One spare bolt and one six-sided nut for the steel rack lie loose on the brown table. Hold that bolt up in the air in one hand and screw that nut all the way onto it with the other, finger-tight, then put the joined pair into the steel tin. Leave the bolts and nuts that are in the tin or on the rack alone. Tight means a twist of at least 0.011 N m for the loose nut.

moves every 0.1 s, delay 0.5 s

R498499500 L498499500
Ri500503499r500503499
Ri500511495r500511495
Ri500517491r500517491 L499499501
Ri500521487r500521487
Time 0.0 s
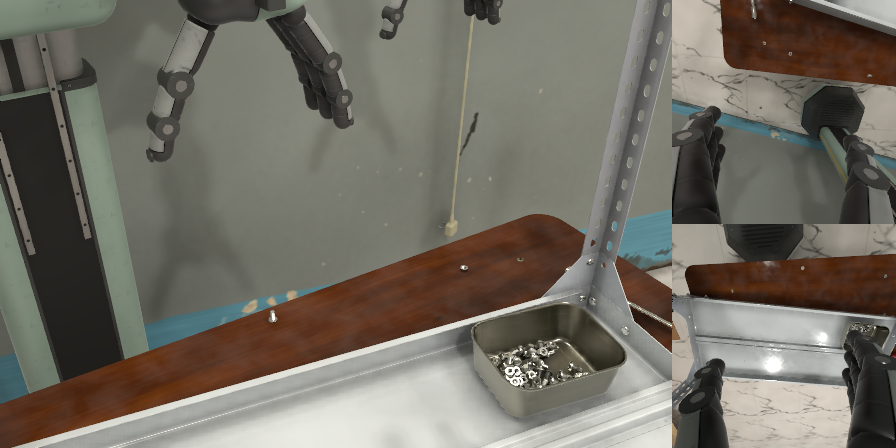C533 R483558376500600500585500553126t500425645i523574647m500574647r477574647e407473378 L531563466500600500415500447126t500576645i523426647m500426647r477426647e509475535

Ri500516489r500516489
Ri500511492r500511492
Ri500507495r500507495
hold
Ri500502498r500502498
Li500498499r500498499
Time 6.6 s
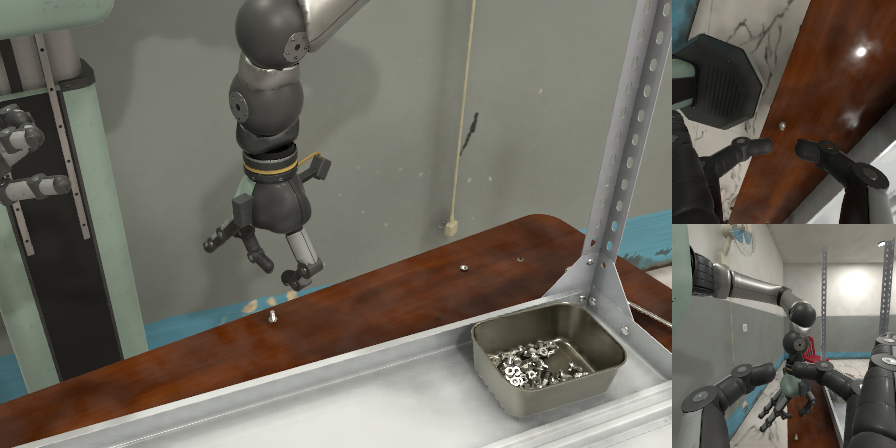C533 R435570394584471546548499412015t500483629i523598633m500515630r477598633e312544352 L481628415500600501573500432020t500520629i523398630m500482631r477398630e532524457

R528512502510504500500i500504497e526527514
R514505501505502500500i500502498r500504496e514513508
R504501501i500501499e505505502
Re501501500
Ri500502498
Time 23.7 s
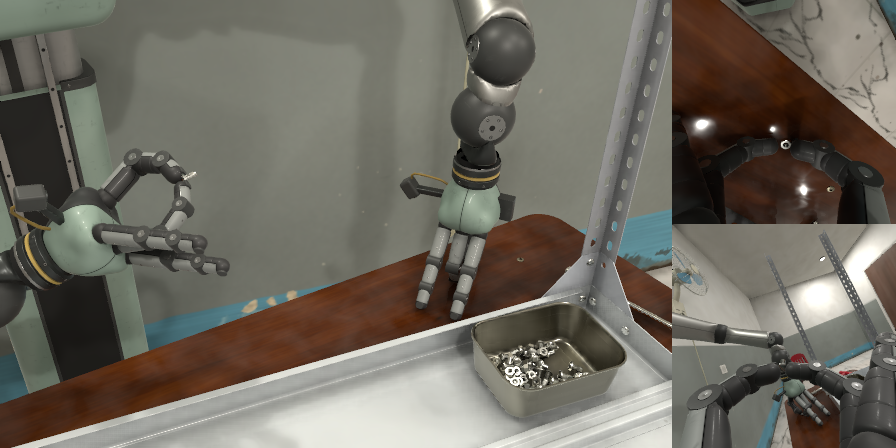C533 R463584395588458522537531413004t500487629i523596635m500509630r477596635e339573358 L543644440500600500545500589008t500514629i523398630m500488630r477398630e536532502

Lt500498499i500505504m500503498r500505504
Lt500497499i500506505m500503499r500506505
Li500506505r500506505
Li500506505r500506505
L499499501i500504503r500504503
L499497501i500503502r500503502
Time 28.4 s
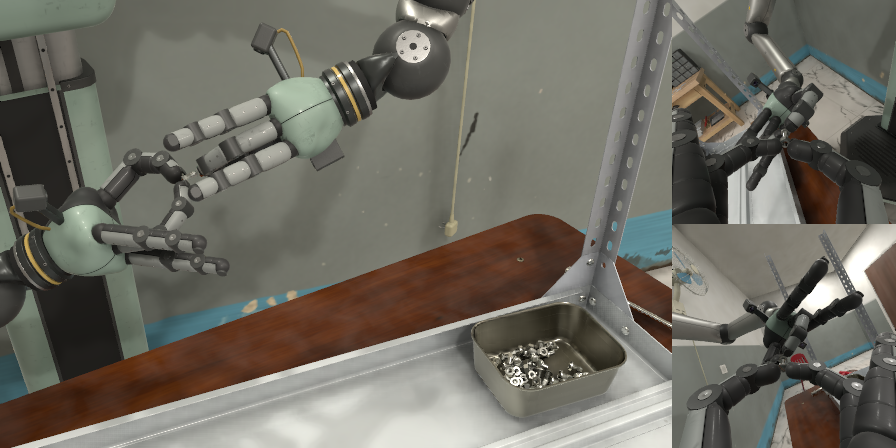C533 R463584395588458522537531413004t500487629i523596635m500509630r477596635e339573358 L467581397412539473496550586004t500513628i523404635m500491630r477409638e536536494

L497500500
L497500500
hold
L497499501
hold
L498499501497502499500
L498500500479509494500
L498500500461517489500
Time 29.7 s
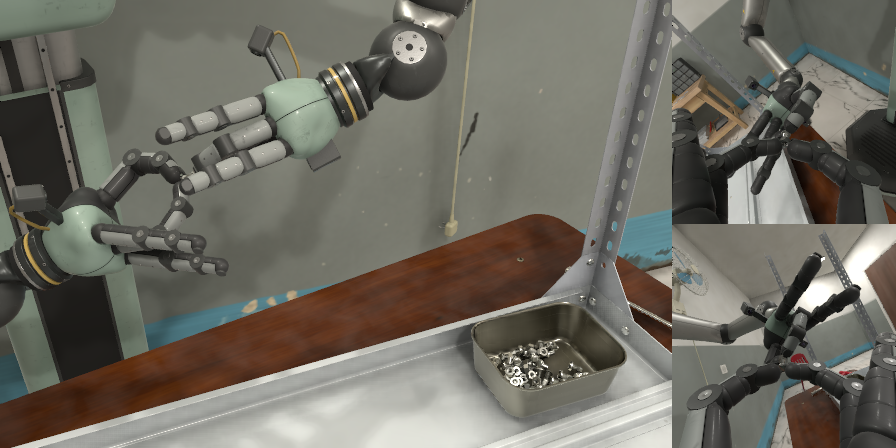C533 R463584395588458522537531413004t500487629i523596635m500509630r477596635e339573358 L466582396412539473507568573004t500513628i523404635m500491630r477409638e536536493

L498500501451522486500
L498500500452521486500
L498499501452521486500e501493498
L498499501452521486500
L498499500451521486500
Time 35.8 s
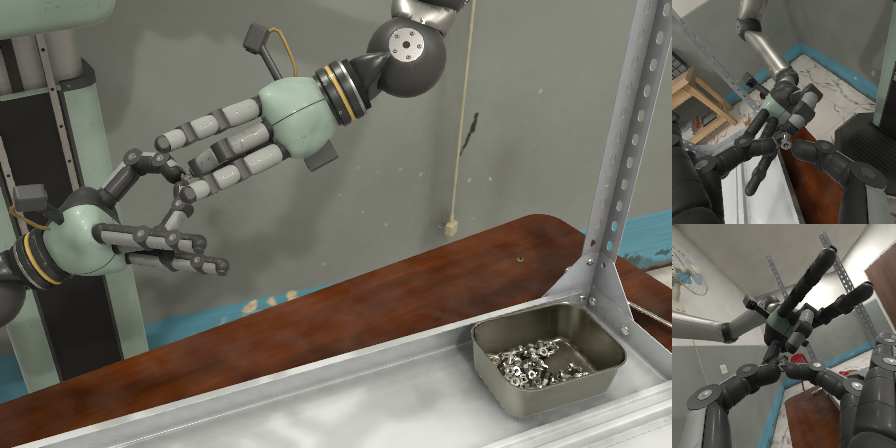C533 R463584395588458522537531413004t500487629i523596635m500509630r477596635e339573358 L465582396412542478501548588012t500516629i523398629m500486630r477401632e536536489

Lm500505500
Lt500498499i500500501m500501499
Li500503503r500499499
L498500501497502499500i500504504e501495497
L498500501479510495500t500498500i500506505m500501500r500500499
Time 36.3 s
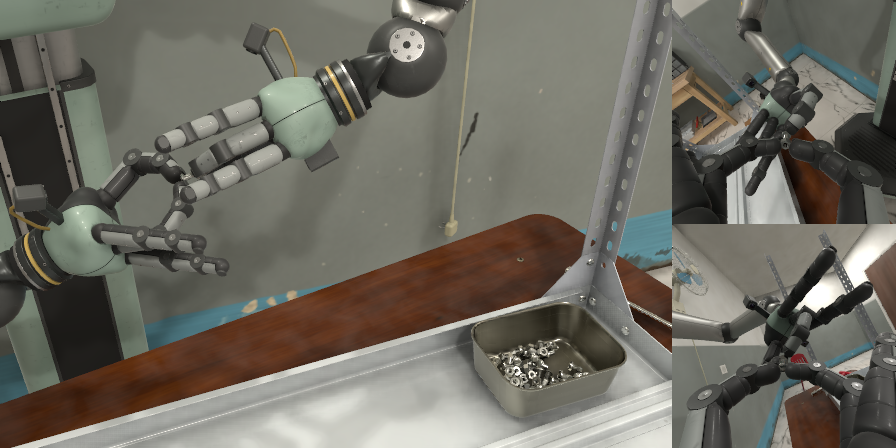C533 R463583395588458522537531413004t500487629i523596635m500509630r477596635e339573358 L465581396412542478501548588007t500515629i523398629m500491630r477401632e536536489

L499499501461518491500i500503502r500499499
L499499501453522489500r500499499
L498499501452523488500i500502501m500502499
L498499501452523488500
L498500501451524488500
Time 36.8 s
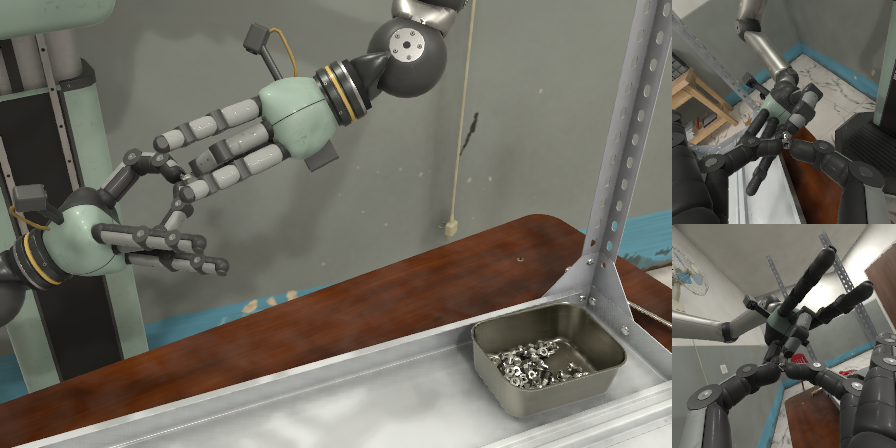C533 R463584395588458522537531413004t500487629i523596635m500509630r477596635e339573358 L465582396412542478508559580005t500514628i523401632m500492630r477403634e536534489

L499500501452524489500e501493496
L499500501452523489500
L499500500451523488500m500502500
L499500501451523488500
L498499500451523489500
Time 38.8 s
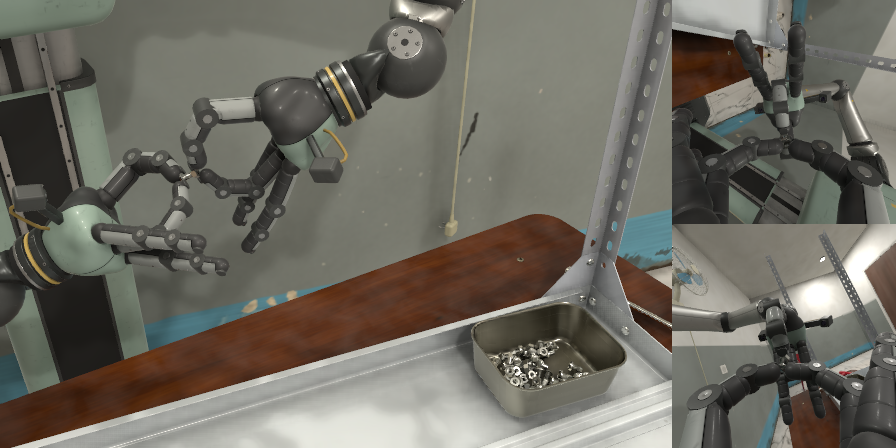C533 R463584395588458522537531413003t500487629i523596635m500509630r477596635e339573358 L465582396412543478458410491004t500514629i523405635m500492631r477405635e538523488

Lt500502500m500498500r500499500
Lt500504500m500496500r500502502
Lt500503500m500496500r500501501
Lt500501500i500499500r500499499
Li500496497m500497500r500495496
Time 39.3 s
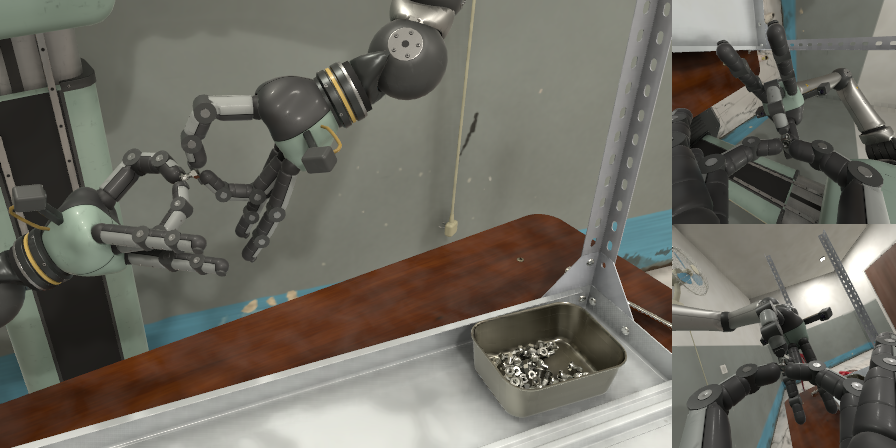C533 R463583395588458522537531413003t500487629i523596635m500509630r477596635e339573358 L465582396412542478458409493006t500514629i523405635m500491631r477406636e538523487

L499499501503498501500i500495496r500495496
L499499501520490505500i500495496
L499499501539481509500r500496496
L499500501548477511500i500498498r500496496
L499499501549477511500e500505499
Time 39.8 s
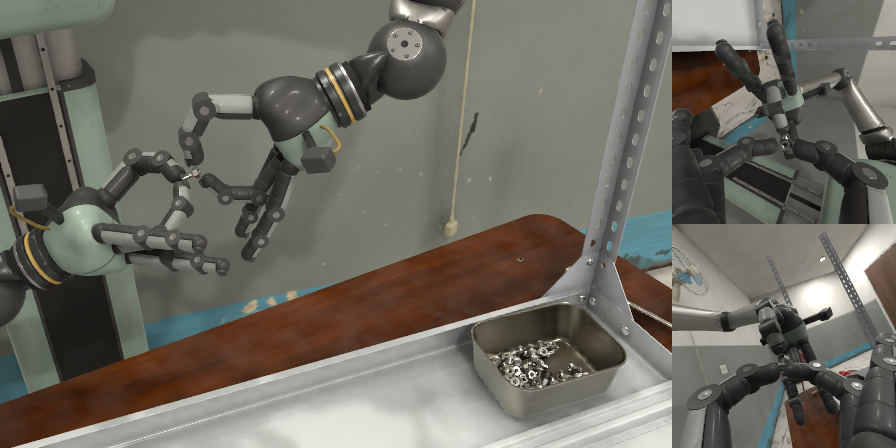C533 R463583395588458522537531413003t500487629i523596635m500509630r477596635e339573358 L465582396412542478458409493014t500517628i523403634m500486631r477405636e538523487

L499499501548477511500i500499499
L498499501548477511500i500498498
L498499500548477511500
L499499500548477511500i500497497e499503499
L499499500549476511500i500496496
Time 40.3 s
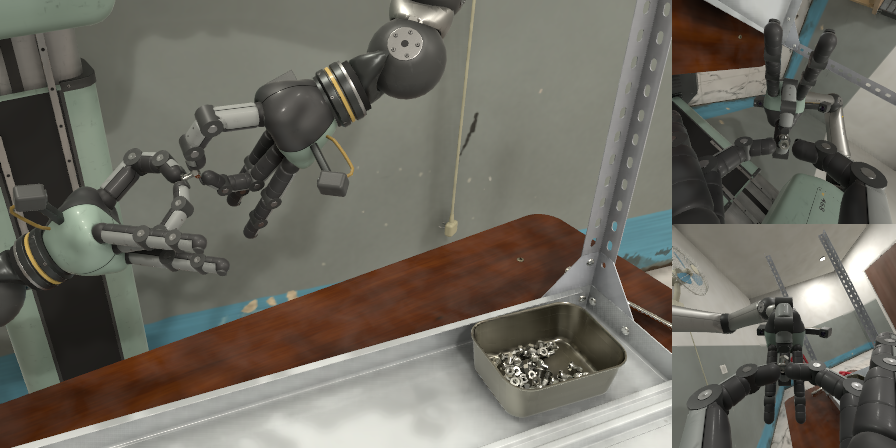C533 R463583395588458522537531413003t500487629i523596635m500509630r477596635e339573358 L465582396412542478481427435015t500517628i523399630m500485631r477402633e537525488

L498499500549477511500i500496496
L498499501548477511500i500497498
L499498500548477511500
L499499500547477512500i500497497
L499499500548477512500e499504498
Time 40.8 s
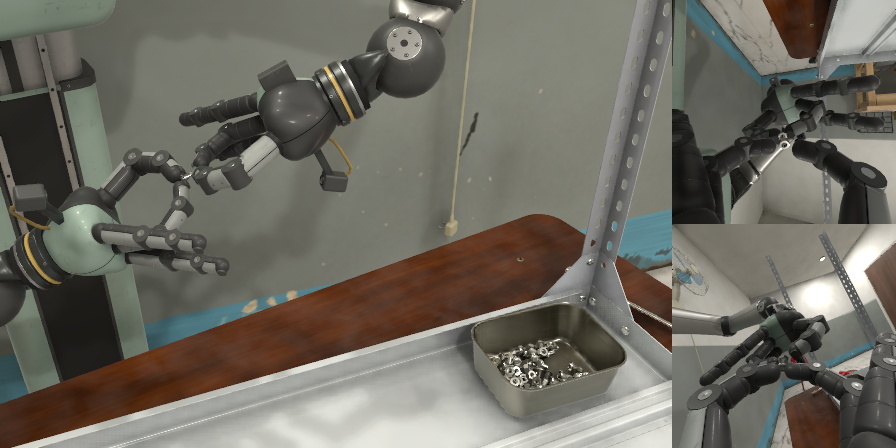C533 R463583395588458522537531413003t500487629i523596635m500509630r477596635e339573358 L465582396412542478529510405015t500517629i523400632m500485631r477402633e537528489

L499499501549477511500i500499499
L499499500548477511500
L499500500548477511500
L499500500548477511500
L499500500549476511500
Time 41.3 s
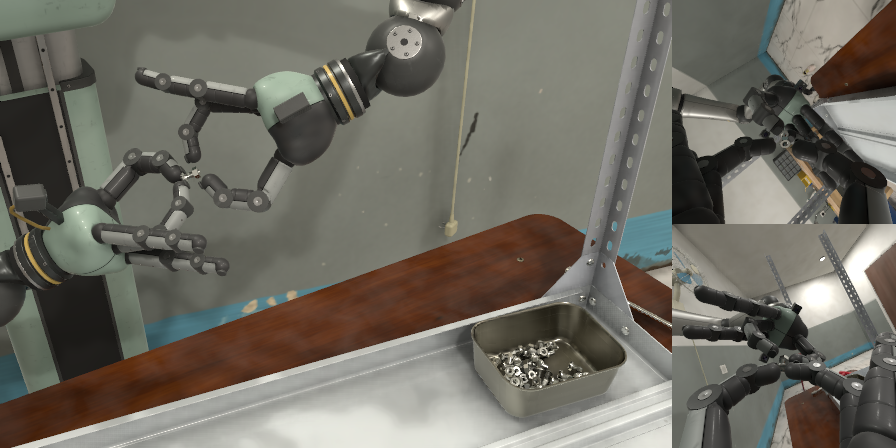C533 R463583395588458522537531413003t500487629i523596635m500509630r477596635e339573358 L465582396412542478547583470015t500517629i523398629m500485631r477402633e537531489

L499499500544478510500e500503499
L498499501527487507500
L499499501509496502500
hold
hold
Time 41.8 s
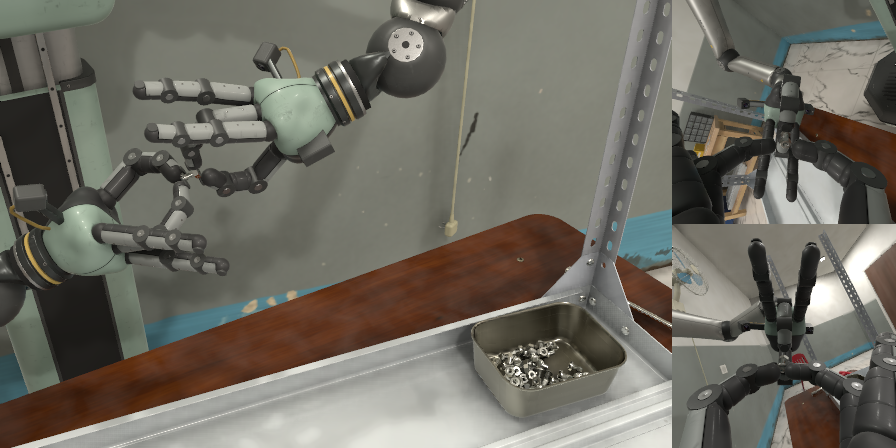C533 R463583395588458522537531413003t500487629i523596635m500509630r477596635e339573358 L465582396412542478514567573015t500517629i523397629m500485631r477402633e536535489

L498499501
Lt500498500m500502500
Lt500495500m500505500
hold
Lt500496500m500505500
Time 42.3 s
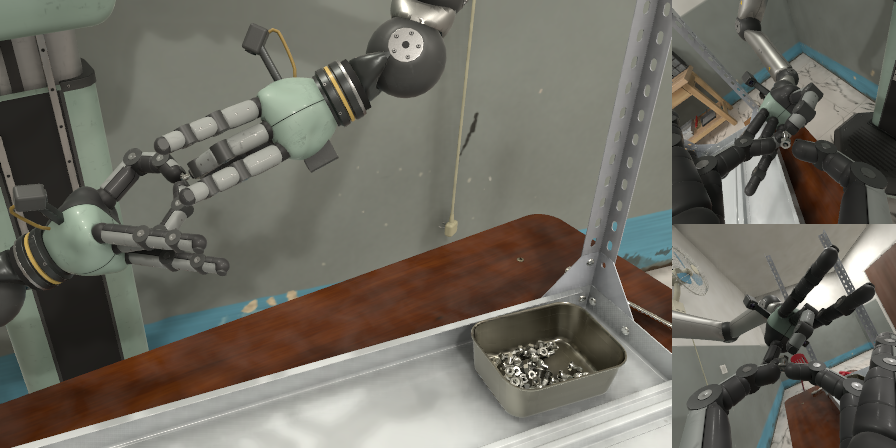C533 R463583395588458522537531413003t500487629i523596635m500509630r477596635e339573358 L465582396412543478501548588015t500517629i523397629m500485631r477402633e536535489

Lt500501500m500505500
Lt500501500m500501500
L498499500496502499500t500500499i500503502m500501498r500497497
L498499501479510495500i500505504r500498499
L498499501462518491500t500498499i500505504m500502499r500499499
L499499501454522489500r500499499
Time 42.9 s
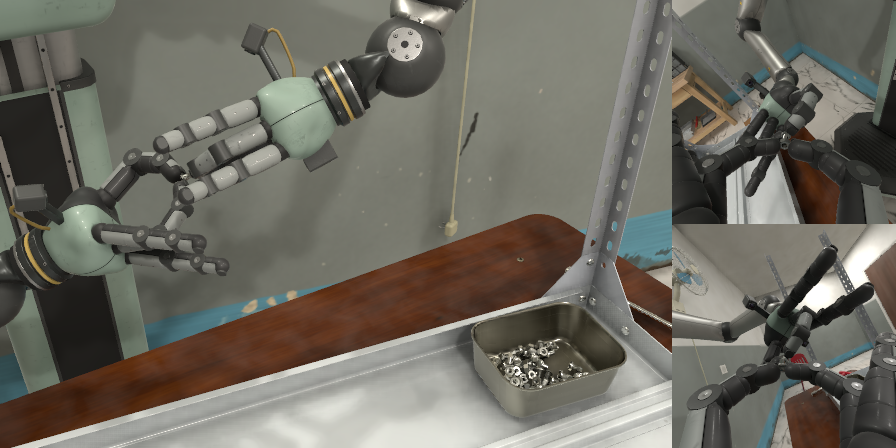C533 R463583395588458522537531413003t500487629i523596635m500509630r477596635e339573358 L465582396412543478501548588006t500514629i523397629m500490631r477402633e536535489

L499499501451524489500i500503502r500501501
L499499501451524489500i500503502r500503502e501491498
L498499501452523489500i500502502r500502502
L498499501452523488500
L498500501451523488500t500499500r500501501
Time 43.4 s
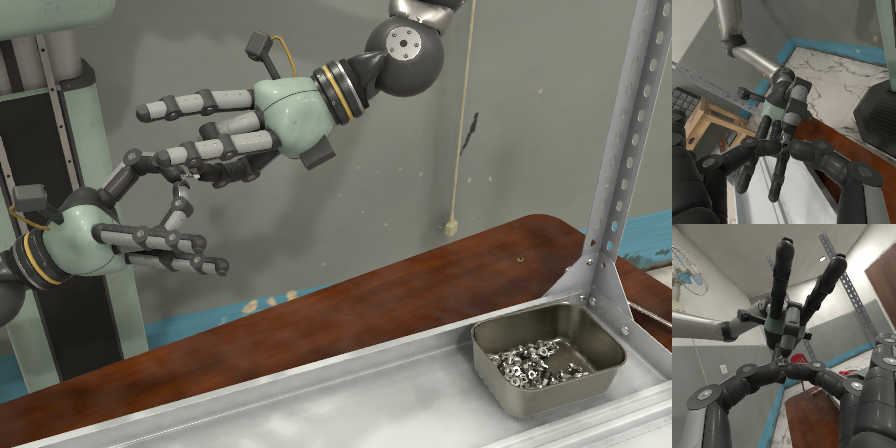C533 R463583395588458522537531413003t500487629i523596635m500509630r477596635e339573358 L465581396412543478526581553006t500514628i523402633m500490630r477401632e536534489

L499500500451523489500r500499499
L499500501451524488500
L499499500451524488500
L498499501451523488500r500501500e502492497
L498500500452523489500r500502501
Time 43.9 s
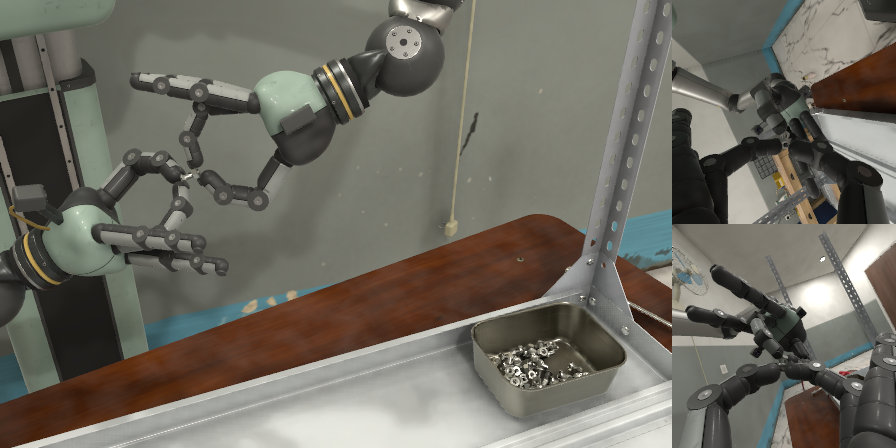C533 R463583395588458522537531413003t500487629i523596635m500509630r477596635e339573358 L465582396412542478547570446005t500514628i523405635m500491630r477403634e537531489

L499500501452523489500r500503502
L499500500451524488500
L499499500451523488500
L499500500452523489500
L498500500451523489500t500499500e501492496
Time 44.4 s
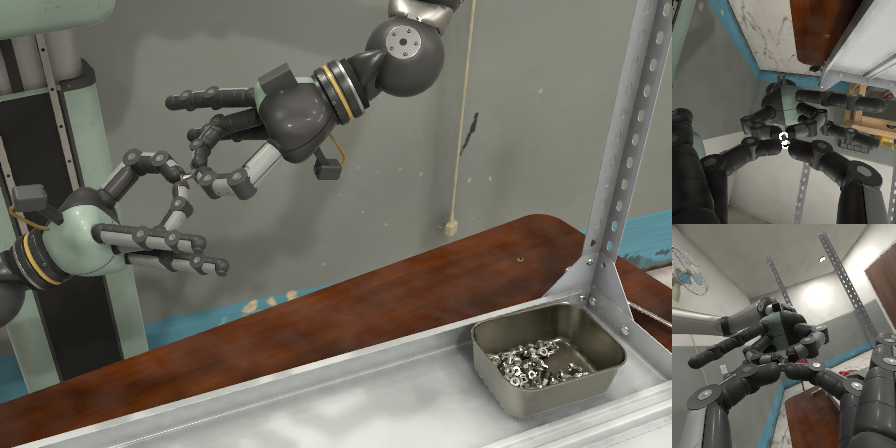C533 R463583395588458522537531413003t500487629i523596635m500508629r477596635e339573358 L465582396412542478517485403005t500513628i523405635m500491630r477404634e537527489

L498499500452523489500
L498499500455522489500
L499500500472513493500
hold
L498499501m500501500
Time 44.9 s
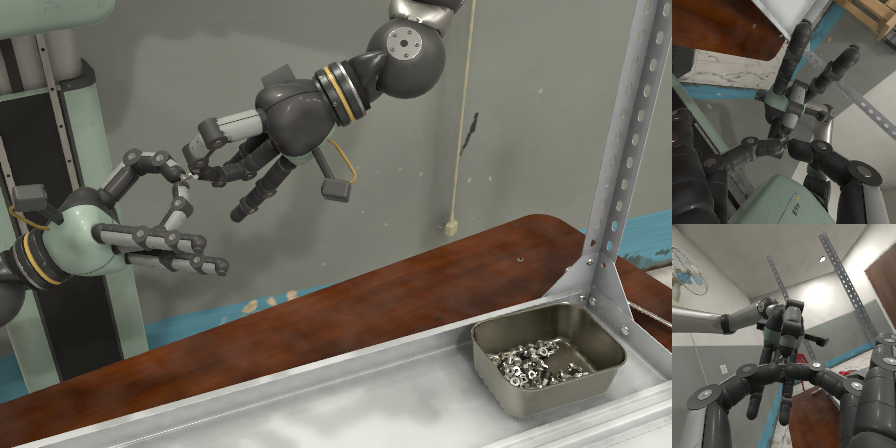C533 R463584395588458522537531413003t500487629i523596635m500509629r477596635e339573358 L465582396412542478470415457005t500513628i523405635m500490630r477405635e537524488

L498499501500500500500t500501500m500499500
hold
Lt500502500m500499500
Lt500502500m500498500
Lt500504500m500496500
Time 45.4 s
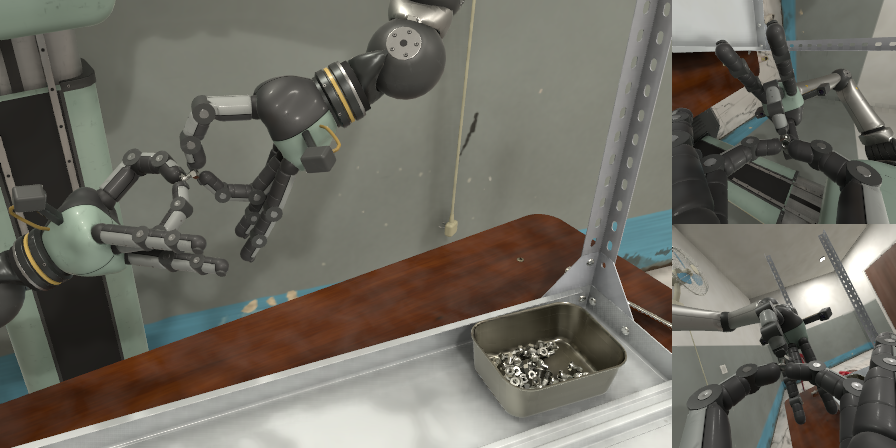C533 R463584395588458522537531413003t500487629i523596635m500509630r477596635e339573358 L465582396412542478458409493005t500513628i523405635m500490630r477406635e538523488

Lt500502500m500496500
hold
Li500496497r500496497
L499499501503498501500i500495496r500494495
L499499501521490505500i500494495r500494495
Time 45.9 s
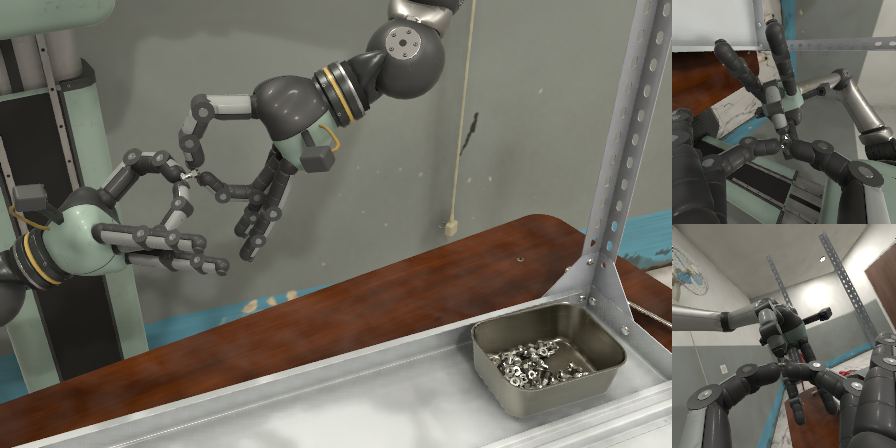C533 R463583395588458522537531413003t500487629i523596635m500509630r477596635e339573358 L465582396412542478458409493011t500516628i523405635m500487630r477406635e538523488

L499499501539482509500r500495496
L499499501547478511500
L499499501548477511500
L499499500548477511500i500499499
L498499500548477511500e500503498
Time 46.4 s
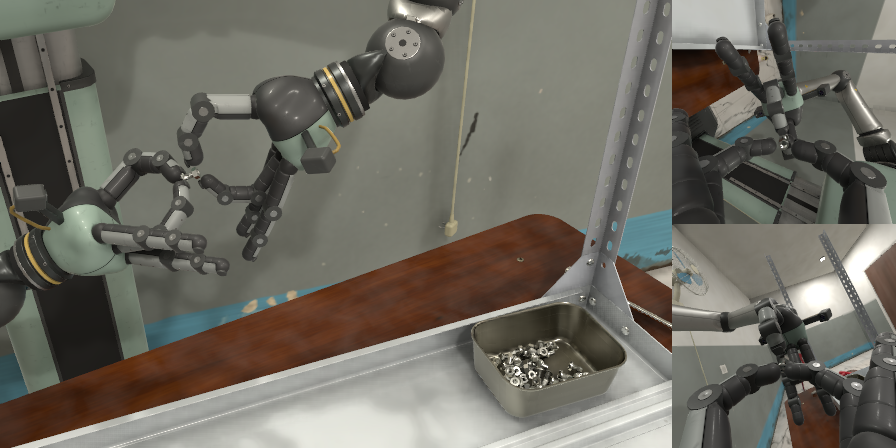C533 R463583395588458522537531413003t500488629i523596635m500508630r477596635e339573358 L465582396412542478466411469014t500516628i523400631m500485631r477400631e538523488

L498499500548477511500
L498499501548477511500
L499499501548477511500
L499499500548477511500
L499499500548477511500
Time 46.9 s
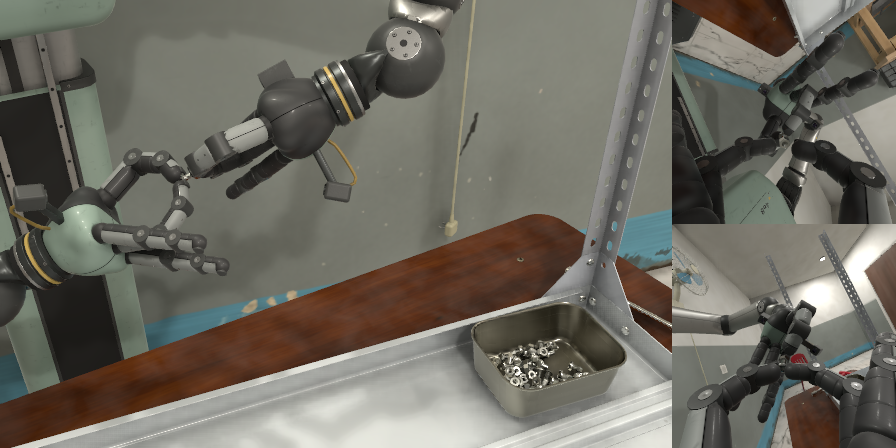C533 R463583395588458522537531413002t500488629i523596635m500508630r477596635e339573358 L465582396412542478511472404014t500516628i523398629m500485631r477398629e537527489

L499499500548477511500e499505498
L499499500548477511500
L498500500548477511500
L499500500547477511500e500503498
L499499500549476512500
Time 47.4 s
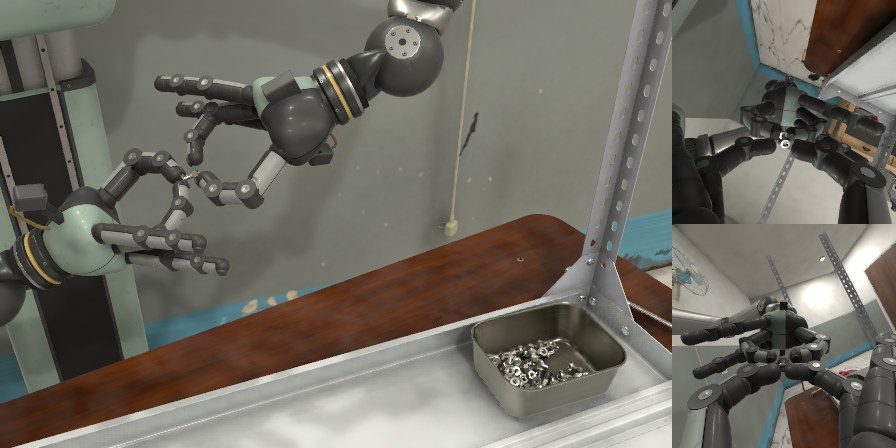C533 R463583395588458522537531413002t500488629i523596635m500508630r477596635e339573358 L465581396412543478544553428014t500516628i523398629m500485631r477398629e537530489

L499499501548477511500
L499499501548477511500
L499499500548476511500
L499500500545478511500
L499499500528487507500
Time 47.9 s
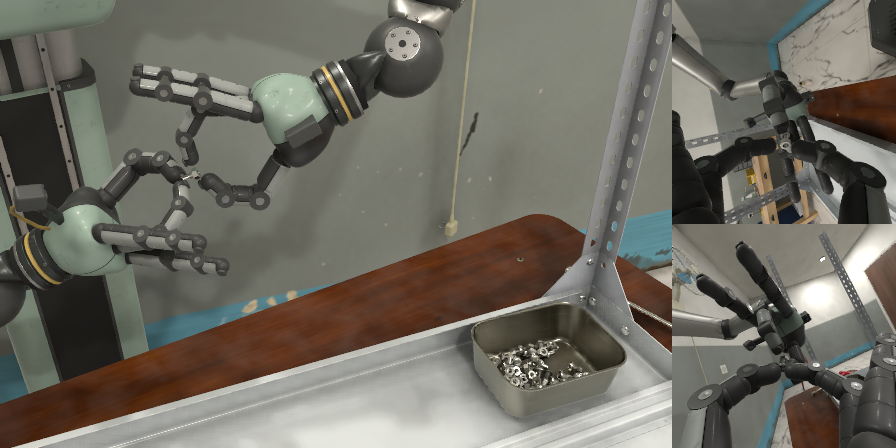C533 R463583395588458522537531413002t500488629i523596635m500508630r477596635e339573358 L465581396412542478535589530014t500516628i523398629m500485631r477398629e537532489

hold
L498499501501499500500
hold
hold
Lt500499501m500502500
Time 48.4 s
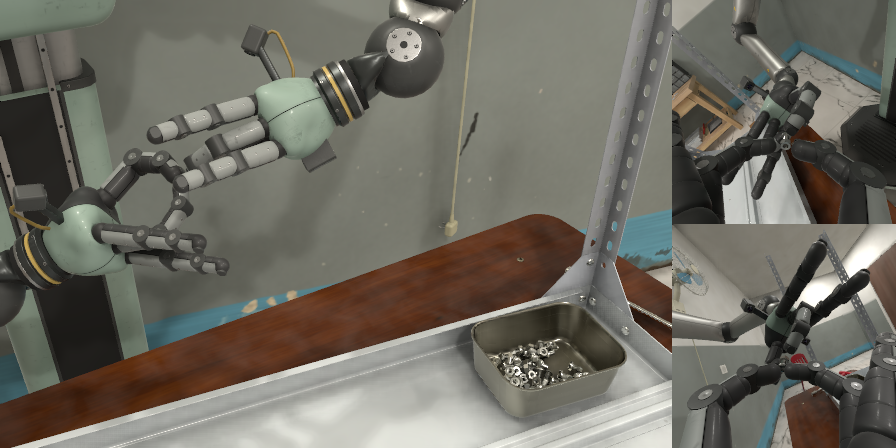C533 R463583395588458522537531413002t500488629i523596635m500508630r477596635e339573358 L465582396412542478501548588014t500516628i523398629m500485631r477398629e536536489

Lt500495501m500505500
hold
Lt500495500m500505500
Lt500501500m500505500
Lt500500499i500501501m500502499r500501501
L499499500496502499500i500504503r500504503
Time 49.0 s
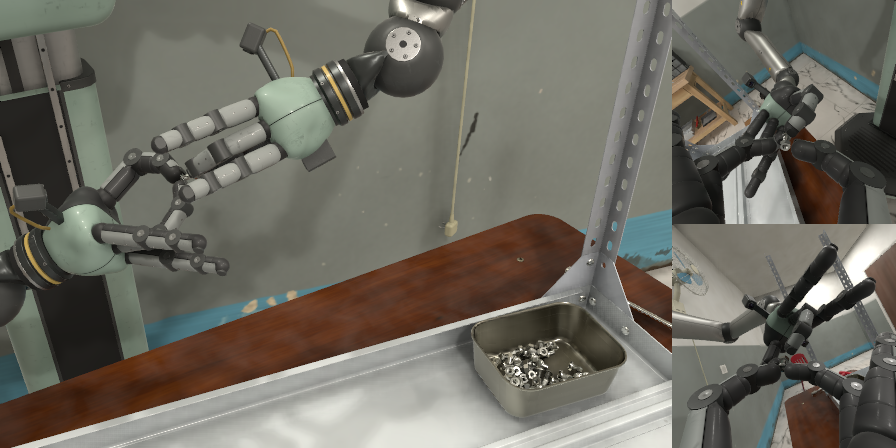C533 R463583395588458522537531413002t500488629i523596635m500508630r477596635e339573358 L465582396412542478501548588009t500514629i523398629m500488631r477398629e536536489

L499499500479510495500i500505504r500505504
L499499501461519491500t500497499i500505504m500502499r500505504e501494498
L499499501453523489500
L498499501453523489500t500498499i500503502r500503502
L498500501451523488500
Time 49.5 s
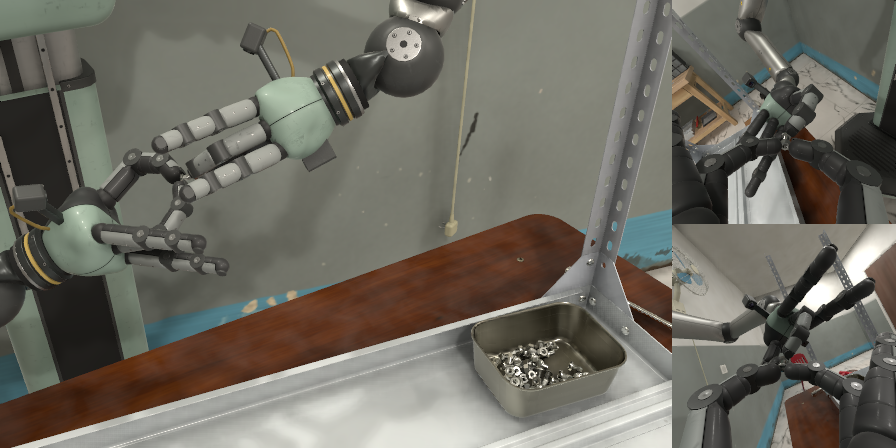C533 R463583395588458522537531413002t500488629i523596635m500508629r477596635e339573358 L465582396412542478504553585006t500514629i523400631m500490631r477400631e536536489

L499500501451523488500i500501501e501493499
L499499501452523489500
L499499501451524488500
L499500500452523488500
L498500500451523489500e501493497
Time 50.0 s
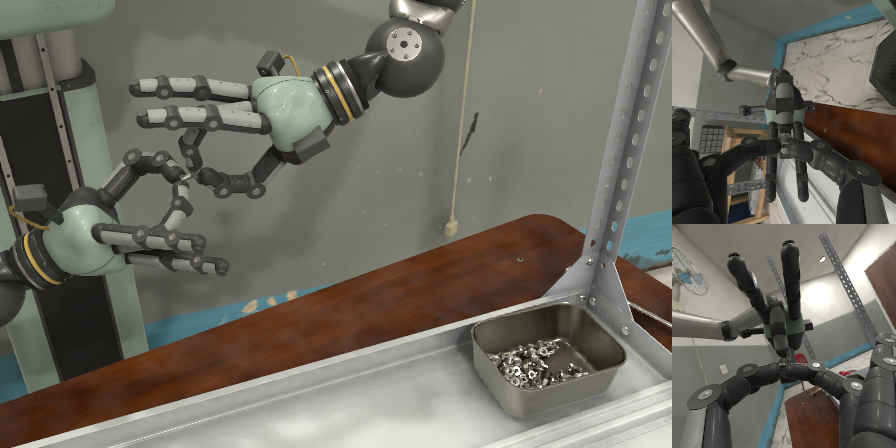C533 R463583395588458522537531413002t500488629i523596635m500508629r477596635e339573358 L465582396412542478540591514005t500513629i523405635m500490630r477405635e536533489

L498500501452523489500
L499499501452523488500
L499499501452523488500
L499500501451523488500
L499500500452523489500
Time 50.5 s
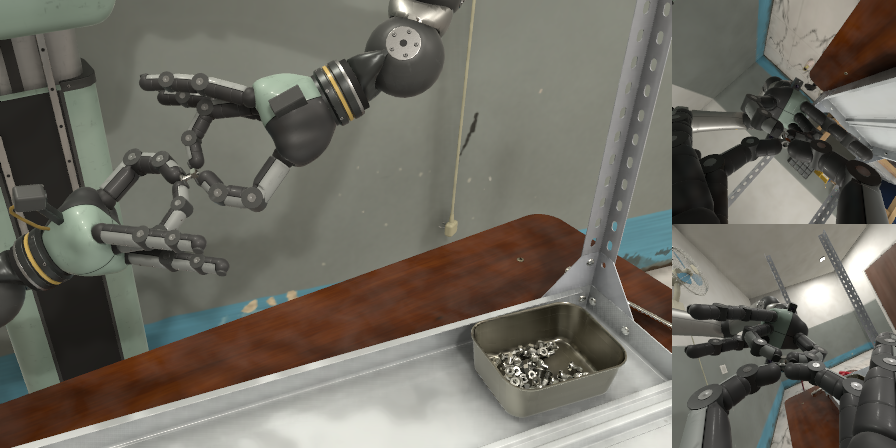C533 R463584395588458522537531413002t500488629i523596635m500508629r477596635e339573358 L465582396412542478542548423005t500513629i523405635m500490630r477405635e537529489

L499500500452523489500e502493495
L499499500452523488500
L499499500452523488500
L499499500452523489500
L499500500456521490500
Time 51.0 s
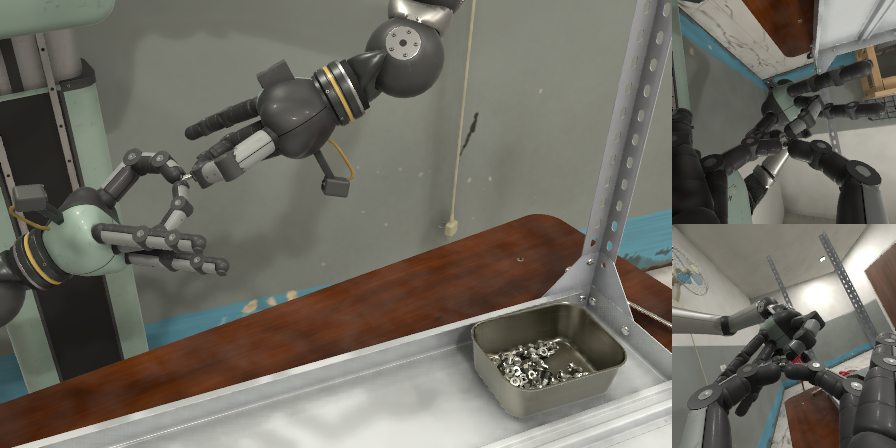C533 R463583395588458522537531413002t500488629i523596635m500508629r477596635e339573358 L465582396412542478498450414005t500513629i523405635m500490630r477405635e537527489

L499500500471514493500
hold
L498499501t500499500m500501500
Lt500501500m500499500
hold
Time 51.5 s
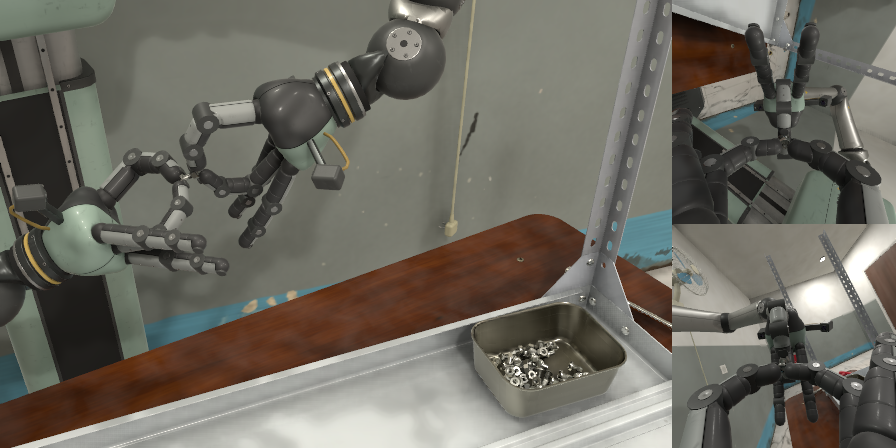C533 R463583395588458522537531413002t500488629i523596635m500508629r477596635e339573358 L465582396412542478459409489005t500513629i523405635m500490630r477405635e538523488

Lt500502500m500498500
Lt500502500
Lt500504500m500496500
Lt500503500
Lt500502500i500498498m500497500r500498498
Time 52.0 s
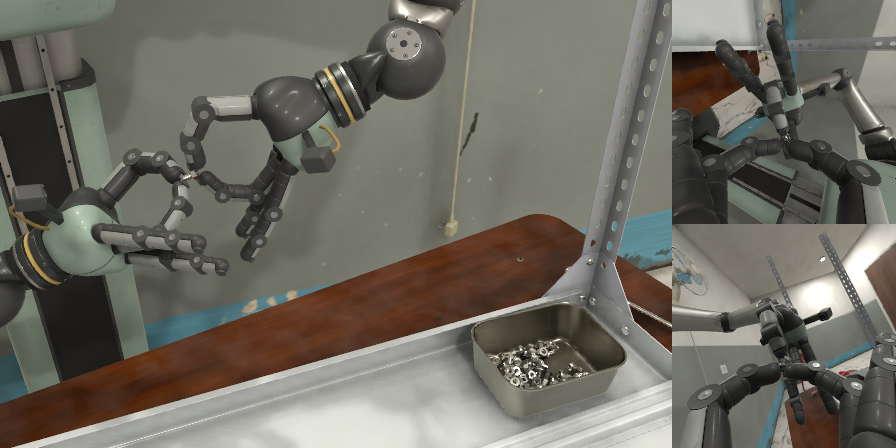C533 R463583395588458522537531413002t500488629i523596635m500508630r477596635e339573358 L465582396412542478458409493005t500513629i523405635m500490630r477405635e538523488

Li500495496r500495496
L499499500503498501500i500494495
L499499500520490504500i500495496r500495496
L499499501538482509500r500497498e500503499
L499499501547478511500
L499499501548477511500i500499499r500498499
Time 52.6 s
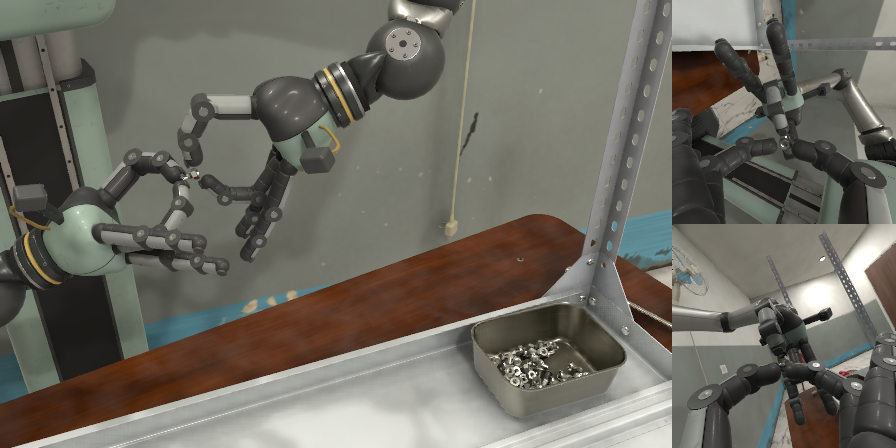C533 R463583395588458522537531413002t500488629i523596635m500508630r477596635e339573358 L465582396412542478459409492014t500517629i523402633m500485631r477402633e538523488

L499500501549476511500
L499500501549476511500
L498499501549477511500e500503497
L498499501548477512500
L499498500548477511500
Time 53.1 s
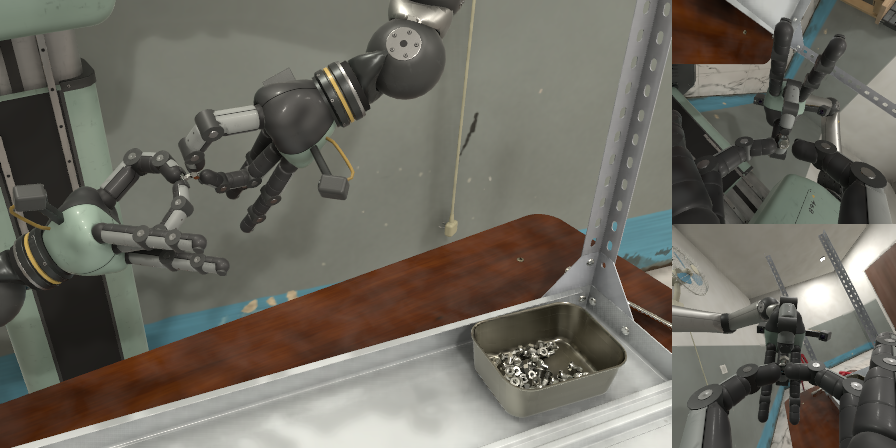C533 R463583395588458522537531413002t500488629i523596635m500508630r477596635e339573358 L465582396412542478491439421014t500517629i523398630m500485631r477397629e537525488

L499499500549477511500
L498499500548477511500
L498499500548477511500
L499499500548476511500e500504499
L499499500548477511500
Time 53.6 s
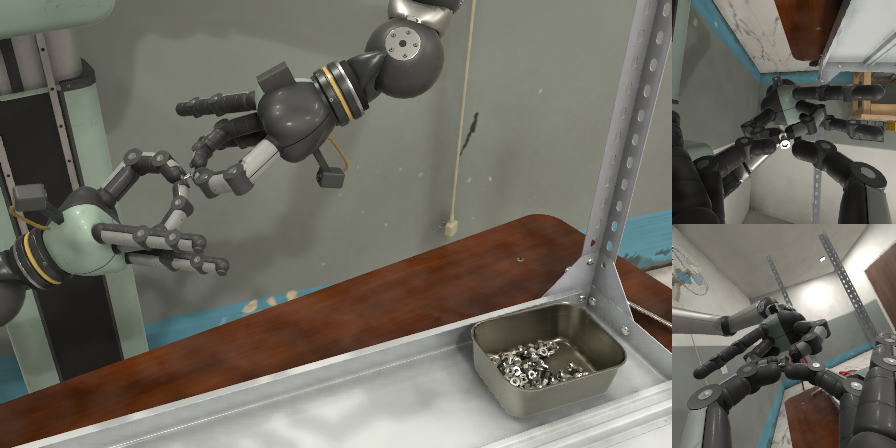C533 R463583395588458522537531413002t500488629i523596635m500508630r477596635e339573358 L465582396412542478533519407014t500517629i523398629m500485631r477397629e537528489

L499499501548477512500
L499499500547477511500
L499499500549476511500
L499500500548477511500e499504498
L499500501548477511500
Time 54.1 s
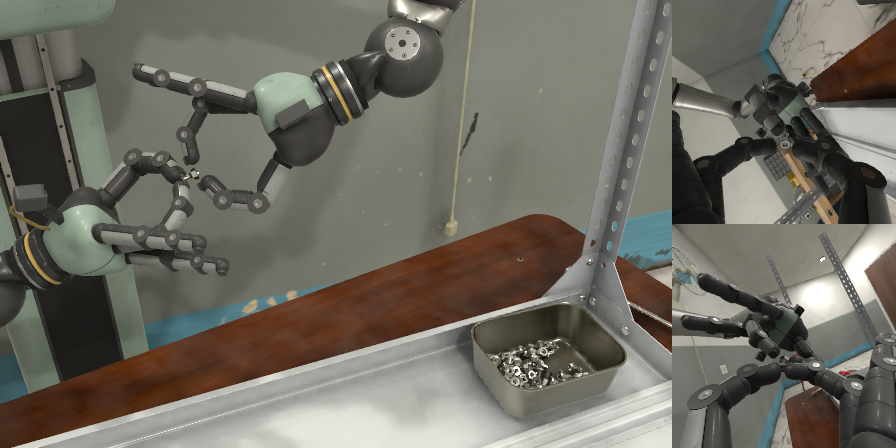C533 R463583395588458522537531413002t500488629i523596635m500508630r477596635e339573358 L465582396412543478547586480014t500517629i523398629m500485631r477397629e537531489

L499499500545478511500
L499499500528486507500
hold
hold
hold
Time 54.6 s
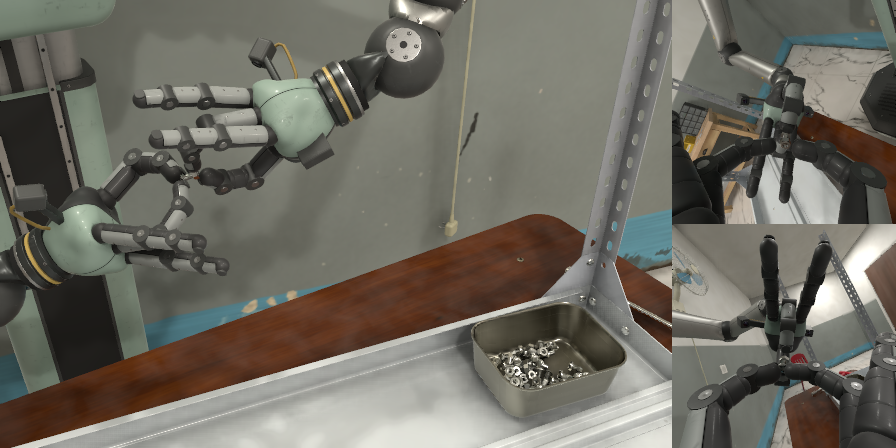C533 R463583395588458522537531413002t500488629i523596635m500508630r477596635e339573358 L465582396412543478514567572014t500517629i523398629m500485631r477397629e536535489

hold
Lt500498500m500502500
Lt500495500m500505500
hold
Lt500496500m500505500
Lt500501500m500505500
Lt500501500m500501500
L498499501497502499500t500500499i500502502m500502498r500502501
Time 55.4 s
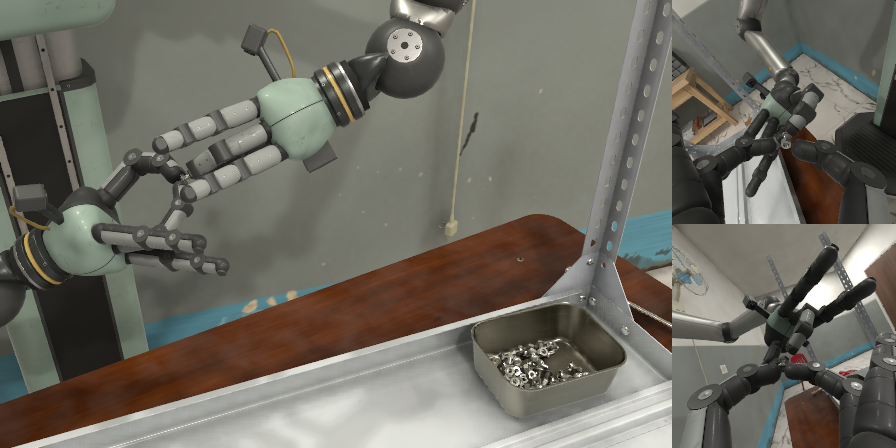C533 R463583395588458522537531413002t500488629i523596635m500508630r477596635e339573358 L465582396412542478501548588011t500515629i523398629m500487631r477397629e536536489

L498499501480510495500i500504504m500501499r500503502
L498499501461519491500t500498499i500505504m500502499r500503503
L498499501453522489500r500504503e502492498
L498500501452523489500r500505504
L499500501451524488500i500502502m500501500
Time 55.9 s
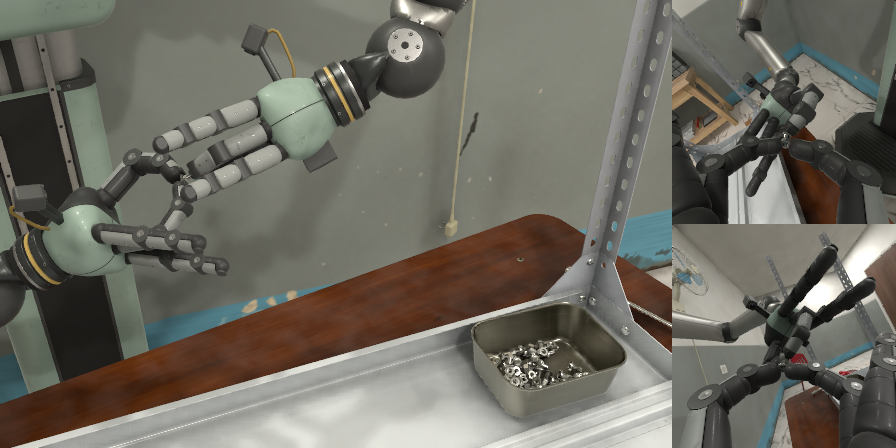C533 R463583395588458522537531413002t500488629i523596635m500508630r477596635e339573358 L465582396412542478501549587006t500514629i523398629m500491631r477397629e536536489

L499500501451523488500
L499500501451523489500
L498500501453523489500i500500499
L498499501452523488500i500498498e502492496
L498499501451523488500i500499499
